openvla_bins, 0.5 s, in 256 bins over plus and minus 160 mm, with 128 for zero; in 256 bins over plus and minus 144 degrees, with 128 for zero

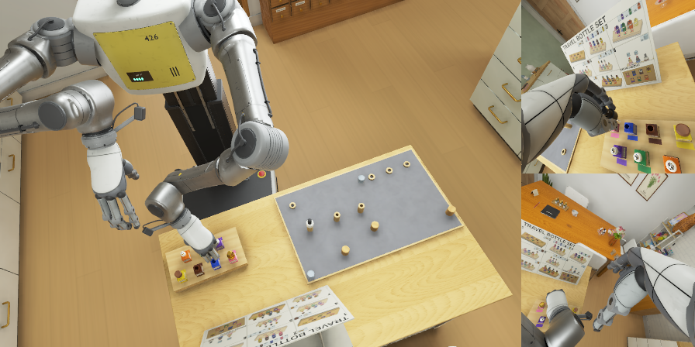R -281 56 833, 13 50 86, 5 86 -50, 104, tips 9 -10 133, 25 112 135, 7 113 135, -11 113 131. L -166 243 1142, 13 50 86, -76 -50 41, 16, tips 16 -33 135, 26 -65 136, 7 -66 135, -11 -47 60. Base. Camera 1253, -13 -50 -86

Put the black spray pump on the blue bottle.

129 128 128 128 128 128 255 128 128 128 128 128 128 128 128 128 128 128 128 131 138 146 128 128 128 4 128 128 128 128 128 128 128 128 128 128 128 128 128 128 128
